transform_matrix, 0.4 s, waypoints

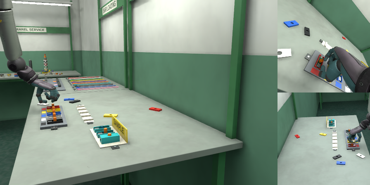R 257 413 37, 5 2 -100, 91 42 6, 8, tips 18 31 107, 18 64 108, 6 43 74, -10 41 65, -21 39 59. Base. Camera 759 -671 302, -5 98 -19, 100 5 -1
matrix: -0.422 0.905 0.051 0.257 0.907 0.421 0.022 0.413 -0.002 0.055 -0.998 0.037; gripper: 0.008; thumb: 0.018 0.031 0.107; index: 0.018 0.064 0.108; middle: 0.006 0.043 0.074; ring: -0.010 0.041 0.065; little: -0.021 0.039 0.059
base: 0.000 0.000 0.000

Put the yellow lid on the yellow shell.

matrix: -0.779 0.626 0.019 0.399 0.626 0.779 0.022 0.374 -0.001 0.029 -1.000 0.044; gripper: 0.027; thumb: 0.017 0.018 0.108; index: 0.017 0.076 0.107; middle: 0.006 0.043 0.073; ring: -0.010 0.040 0.066
